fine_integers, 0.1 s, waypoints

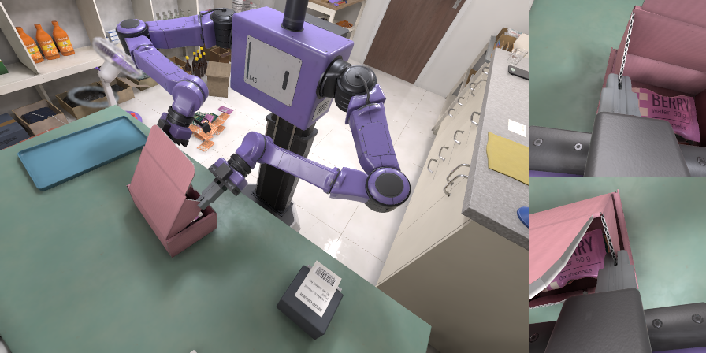R 482 -95 954, 54 -9 -84, -19 -98 -2, 2. L 506 106 948, 89 -10 -45, -10 -99 3, 2. Base. Camera 745 414 1502, -58 -34 -74, -62 77 14
48200,-9496,95381,29663,-2984,8825,188,50624,10572,94849,26126,-1045,16006,187,0,0,0

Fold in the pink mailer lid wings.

48146,-9564,95369,29723,-3038,8732,4188,50700,10505,94900,26207,-1045,15935,0,-5,0,-3
